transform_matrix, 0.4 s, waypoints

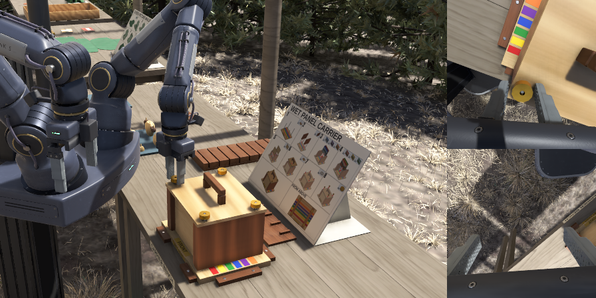R 269 -372 1141, 0 0 -100, 0 100 0, 110. L 333 9 956, 0 0 -100, 85 -53 0, 34. Base. Camera 800 -1221 1629, -24 88 -41, 96 27 2
right matrix: -1.000 0.000 -0.002 0.269 0.000 1.000 0.000 -0.372 0.002 0.000 -1.000 1.141; gripper: 0.110
left matrix: 0.527 0.850 0.000 0.333 0.850 -0.527 -0.004 0.009 -0.004 0.002 -1.000 0.956; gripper: 0.034
base: 0.000 0.000 0.000

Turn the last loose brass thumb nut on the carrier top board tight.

right matrix: -1.000 0.000 -0.002 0.269 0.000 1.000 -0.001 -0.372 0.002 -0.001 -1.000 1.141
left matrix: -0.414 0.910 0.001 0.334 0.910 0.414 -0.001 0.010 -0.002 0.001 -1.000 0.955
